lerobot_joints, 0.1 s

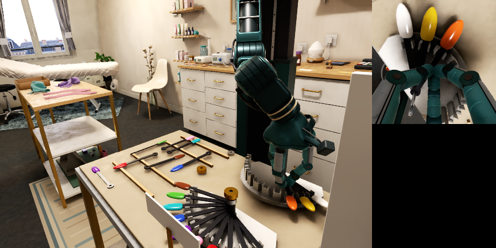R joints -29 32 65 40 -95 94, 463 288 57, 0 0 -100, 47 -88 0, 0, tips 0 -9 153, 6 4 152, -6 4 152. Torso joints 731. Base. Camera 942 424 377, -71 -61 -35, -63 77 -6
{"j1.pos": -28.5, "j2.pos": 31.7, "j3.pos": 64.7, "j4.pos": 40.1, "j5.pos": -94.6, "j6.pos": 94.4, "grip.pos": 0, "thumb_x.pos": 0.0, "thumb_y.pos": -9.1, "thumb_z.pos": 153.0, "index_x.pos": 6.2, "index_y.pos": 3.6, "index_z.pos": 152.4, "middle_x.pos": -6.4, "middle_y.pos": 3.7, "middle_z.pos": 152.0, "t1.pos": 730.9, "forward.pos": 0.0, "left.pos": 0.0, "turn_left.pos": 0.0}

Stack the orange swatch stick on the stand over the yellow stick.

{"j1.pos": -28.5, "j2.pos": 31.7, "j3.pos": 64.9, "j4.pos": 40.1, "j5.pos": -94.8, "j6.pos": 94.5, "grip.pos": 6, "thumb_x.pos": 0.0, "thumb_y.pos": -15.1, "thumb_z.pos": 152.0, "index_x.pos": 13.2, "index_y.pos": 7.6, "index_z.pos": 152.4, "middle_x.pos": -13.4, "middle_y.pos": 7.7, "middle_z.pos": 152.0, "t1.pos": 730.9, "forward.pos": 0.0, "left.pos": 0.0, "turn_left.pos": 0.0}
